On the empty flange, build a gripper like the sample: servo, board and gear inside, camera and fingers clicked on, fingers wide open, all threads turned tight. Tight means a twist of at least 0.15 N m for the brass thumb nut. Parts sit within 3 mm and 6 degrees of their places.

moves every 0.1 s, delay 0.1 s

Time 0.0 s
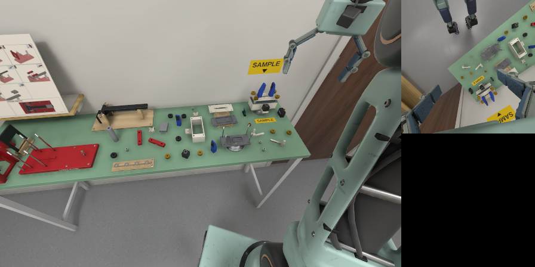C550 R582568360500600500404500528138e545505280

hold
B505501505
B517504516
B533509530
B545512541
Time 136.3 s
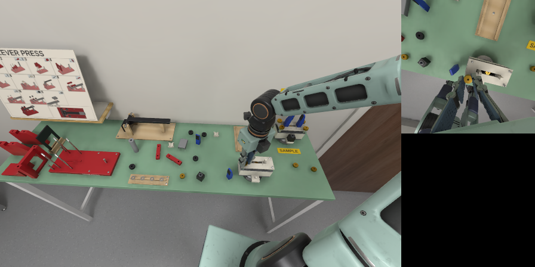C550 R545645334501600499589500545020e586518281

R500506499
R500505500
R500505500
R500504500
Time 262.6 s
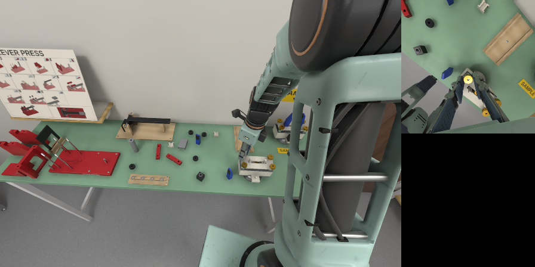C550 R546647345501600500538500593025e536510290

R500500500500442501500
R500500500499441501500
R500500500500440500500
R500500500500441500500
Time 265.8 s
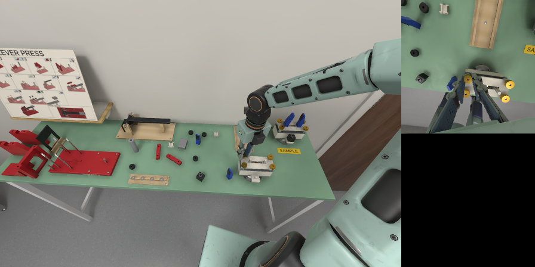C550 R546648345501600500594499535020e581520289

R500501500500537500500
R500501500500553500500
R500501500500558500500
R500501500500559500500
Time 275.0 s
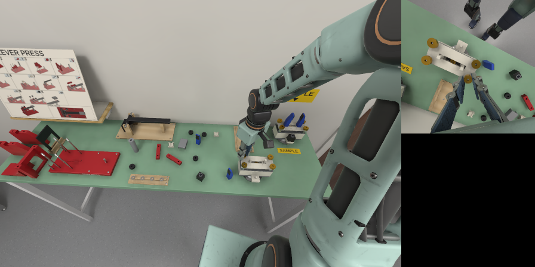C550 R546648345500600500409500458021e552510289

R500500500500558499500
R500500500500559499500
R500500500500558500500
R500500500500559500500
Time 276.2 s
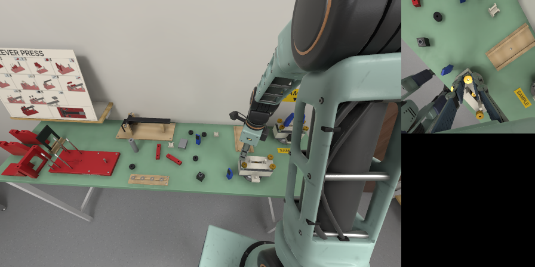C550 R546648345500600500562500578021e533510290

R500500500500560500500
R500500500500560500500
R500500500500497500500
hold
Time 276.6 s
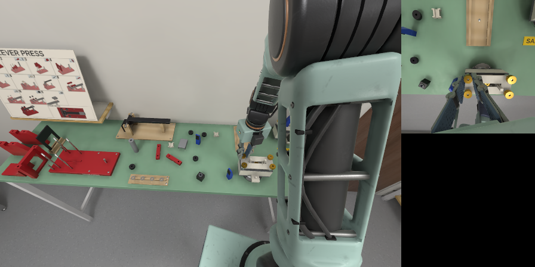C550 R546648345500600500593500536020e530511290

hold
hold
R500500500500500500500
hold
R500500500500504500500
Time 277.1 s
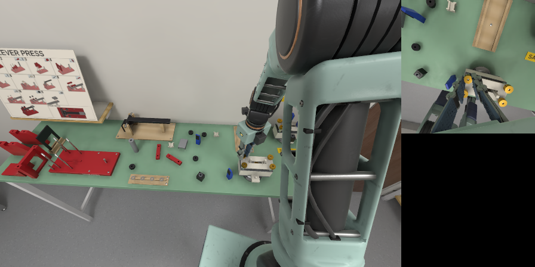C550 R546648345500600500589500545019e530511290

R500500500500509500500
R500500500500512500500
R500500500500512499500
R500500500500509500500
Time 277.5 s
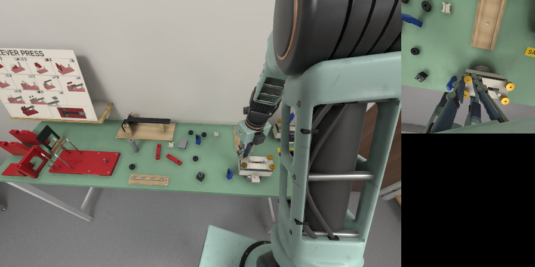C550 R546648345500600500594500534020e529511290

R500500500500505500500
hold
hold
R500500500500501500513
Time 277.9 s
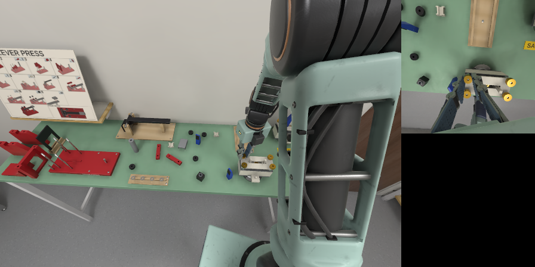C550 R546648345500600500596500529020e529511290

hold
hold
hold
hold
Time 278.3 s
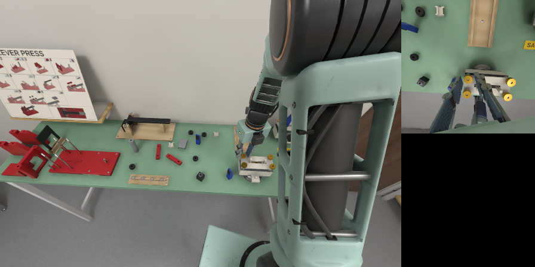C550 R546648345500600500596500528033e529511290

hold
R499491499500498500509
R496483499500494500500
R489483496500484500500
R481489494500473500500
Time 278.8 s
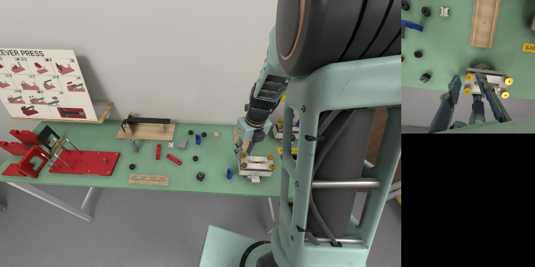C550 R543642344500600500592500539042e529509286

R473495492500462500500
R468499491500455500500
R467500490500451500500
R467500490500451500500
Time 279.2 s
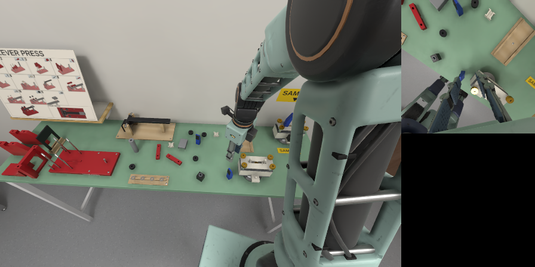C550 R530641340500600501549499587042e529506281

R466500490499451500500
R466500490499452500500
R466500491500451501500
R467501490500451501500
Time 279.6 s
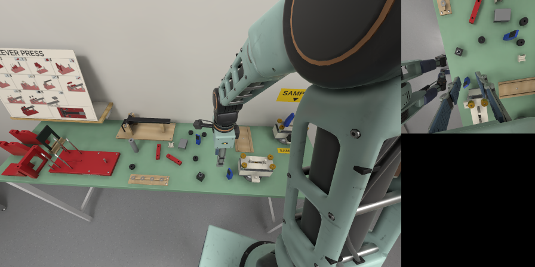C550 R516641336501600501477500597042e529506279

R468505490499453501500
R470511491499457500500
R477523494500466500500
R485532495500478501500
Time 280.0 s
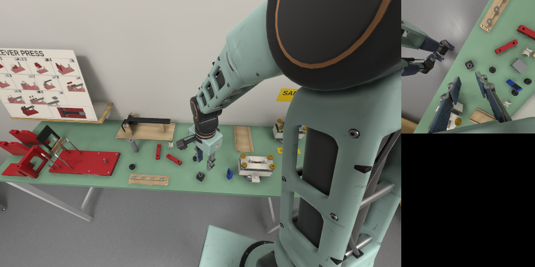C550 R504645333501600500427501568042e527507280

R492531497500489501500
R497524500
R500514500
hold
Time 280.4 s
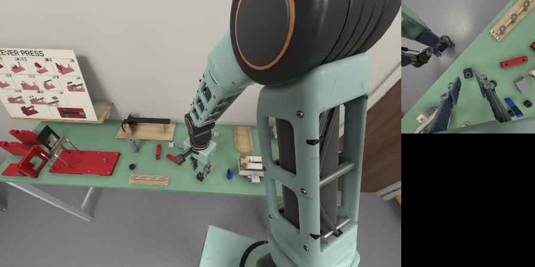C551 R501657331501600500417500556042e522513290

R500500500500500500500
R500499500
hold
hold
hold
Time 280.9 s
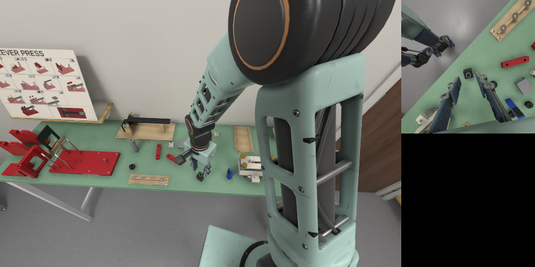C550 R501657332501600500417500556042e521513290

R500509500
R500517500500501500500
R500521500
R500521500
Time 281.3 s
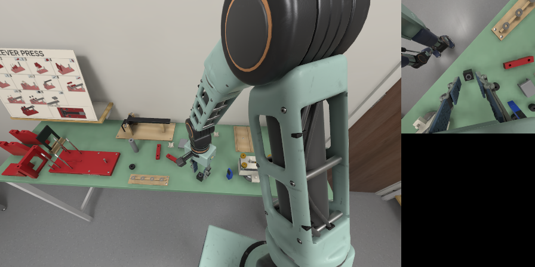C551 R501662331501600500418501557042e520515293

R500520500
R500517500
R500509500
R500503500
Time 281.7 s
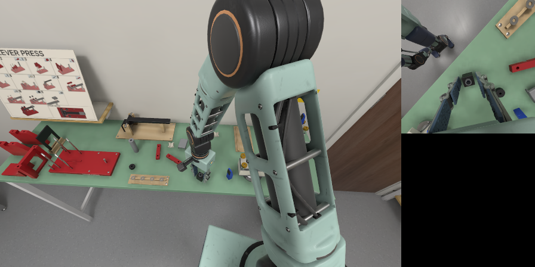C551 R501670331501600500418501557042e517520299

hold
hold
R500500500500500500475
hold
hold
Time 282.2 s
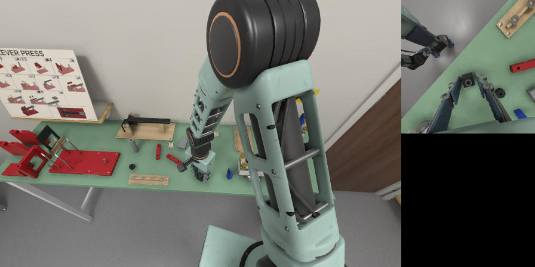C550 R501670332501600500418500557036e517520300

hold
hold
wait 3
R500498500
R500489500
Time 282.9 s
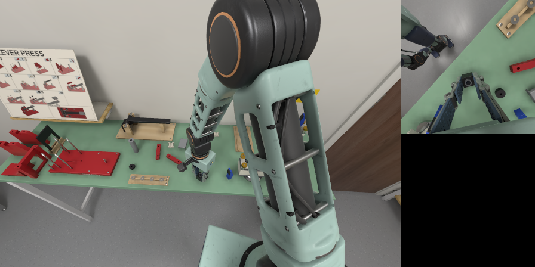C550 R501670332501600500418500557027e517520299

R500478500
R500464499
R501453500
R507450499499498500500
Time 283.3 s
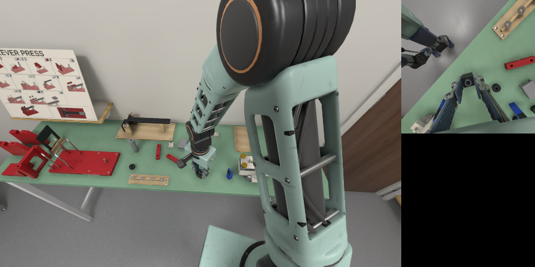C551 R501658331500600501418500557027e522512289

R515452499499496500500
R530465497499492500500
R543479496499488500500
R551491496500486500500
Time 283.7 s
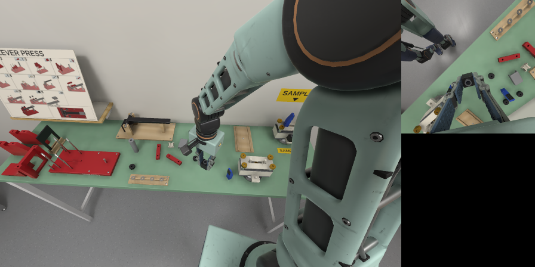C550 R511640331500600500413500549027e533504276

R554497495500486499500
R554500495500486499500
R554500496499485499500
R555500496499485499500
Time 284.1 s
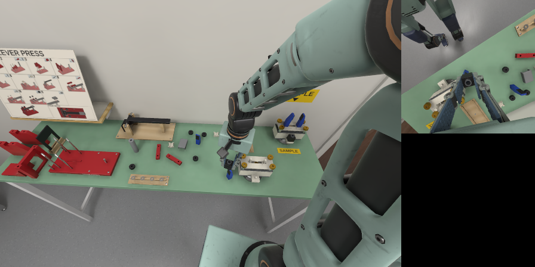C550 R531639329499600500405499532027e539502272

R553501495500486499500
R546507495500488499500
R536515497500490499500
R521524499500494499500
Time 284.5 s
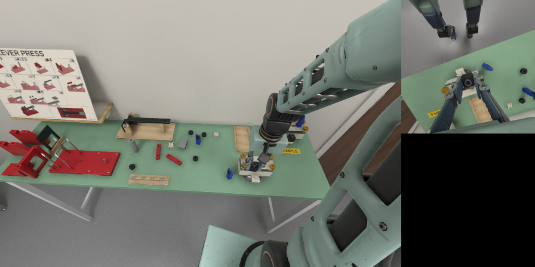C550 R555641327499600500401499510027e546503274

R509531500500497499500
R502530500
R500525500
R500513500
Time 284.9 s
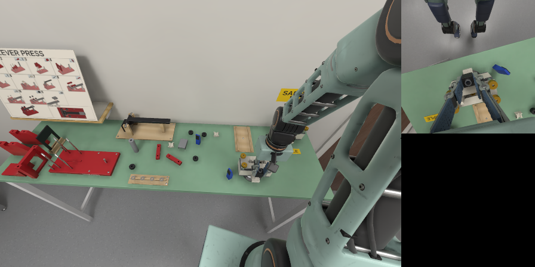C551 R559653327500600499400500506027e549508286

R500503500
hold
hold
R500501500
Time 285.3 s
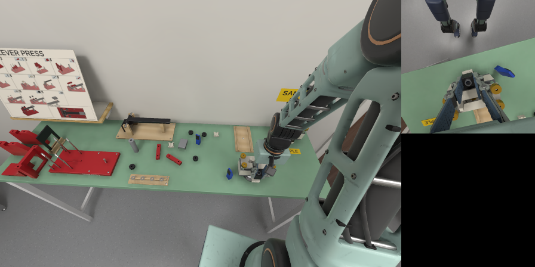C550 R559655327500600500400500506027e549508286

R500503500
R500505500
R500505500
R500505500
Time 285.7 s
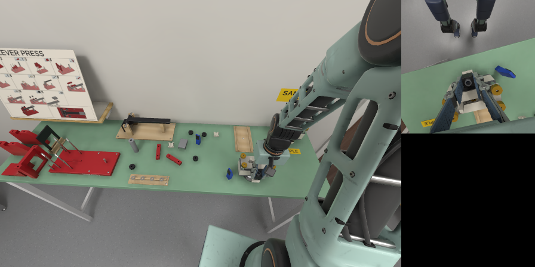C550 R559657327500600500400500506027e549509288

R499506500
R500500500
hold
hold
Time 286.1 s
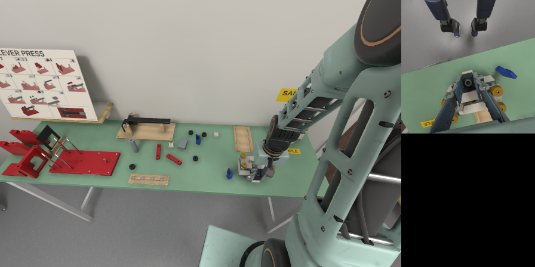C551 R559657327500600500400500506027e550509288

hold
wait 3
R499501500
R499502500
R500502500
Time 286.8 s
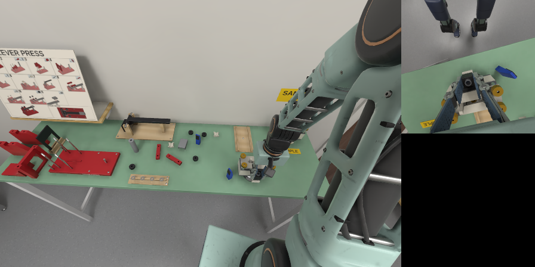C550 R559658327500600500400500506027e549509289

R500503500
R500503500
R500502500
R500502500
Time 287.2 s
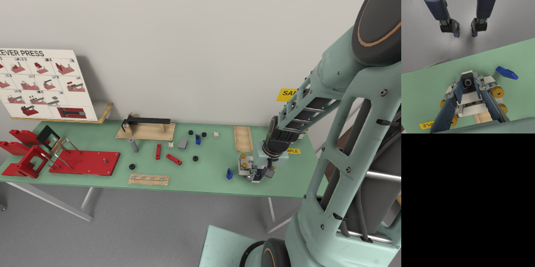C551 R559659327500600500400500506027e550510290

R500503500
R500503500
R500503500
hold
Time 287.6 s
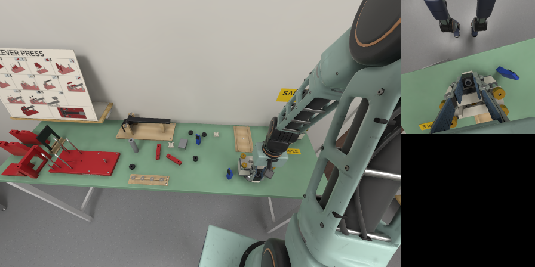C550 R559660327500600500400500506027e550510290

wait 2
R500502500
hold
R500503499
hold
R499502500
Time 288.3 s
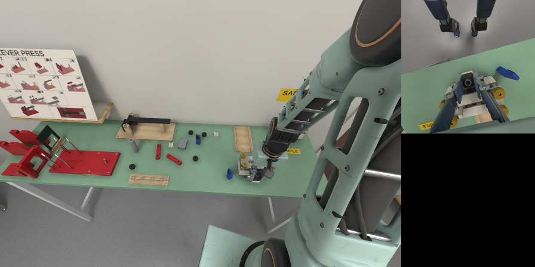C550 R559659327500600500400500506027e550510290

hold
R499503501
R500503501
hold
R501503501
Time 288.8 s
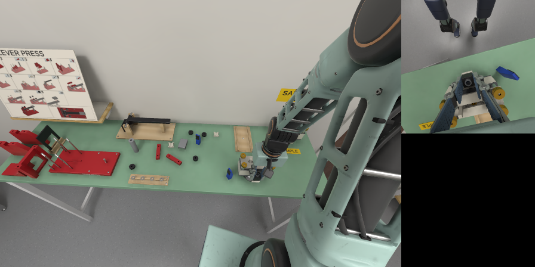C550 R559660327500600500400500506027e550511291

R502502500
hold
R501503499
hold
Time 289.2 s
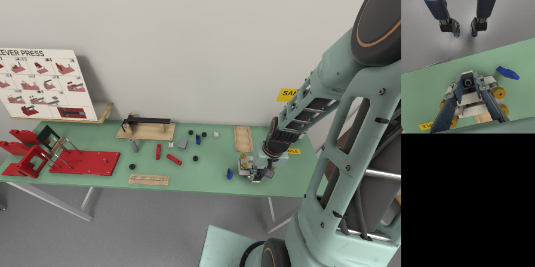C550 R559659327500600500400500506027e550510290

R501503498
R500503497
hold
R499502496
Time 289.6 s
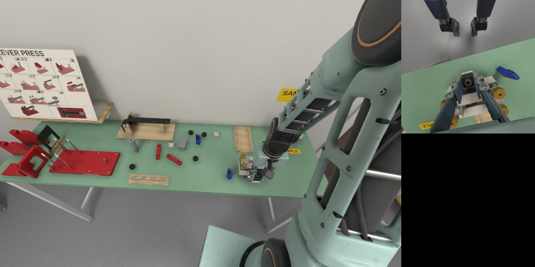C550 R559659327500600501400500506027e550510290

R498503497
R498503497
R497503497
R497503497
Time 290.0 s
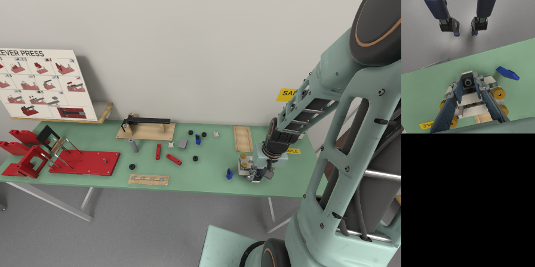C550 R559660327501600501400501506027e549510290

R496503498
hold
R497503499
R496503500
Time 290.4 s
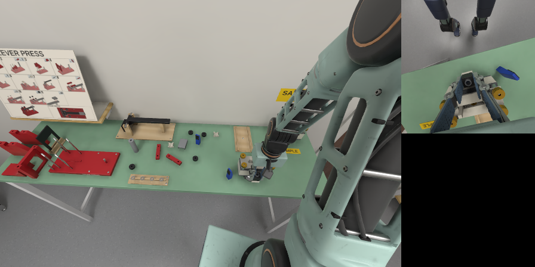C550 R558660327501600500400501506027e549510290

R496503501
R497503501500500501500
R498503502
R499503502
